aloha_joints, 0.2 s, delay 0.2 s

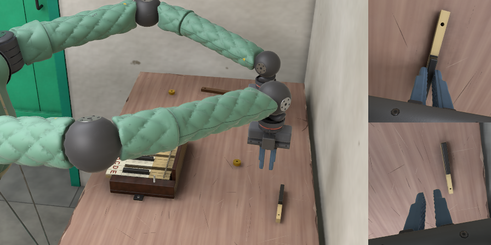R joints 106 21 -108 69 -72 84 -40, 960 -66 143, 0 0 -100, 100 -8 0, 15. L joints 99 42 -108 74 -81 80 -60, 951 369 31, 0 1 -100, -100 -1 0, 10. Torso joints 545. Base. Camera 892 -1284 1024, -11 84 -53, 99 13 1
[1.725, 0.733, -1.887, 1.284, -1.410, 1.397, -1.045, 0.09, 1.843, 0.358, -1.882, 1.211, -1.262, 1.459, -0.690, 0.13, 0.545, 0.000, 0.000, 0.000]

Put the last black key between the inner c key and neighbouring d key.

[1.763, 0.743, -1.873, 1.314, -1.400, 1.438, -0.996, 0.00, 1.801, 0.303, -1.882, 1.107, -1.275, 1.445, -0.734, 0.21, 0.545, 0.000, 0.000, 0.000]
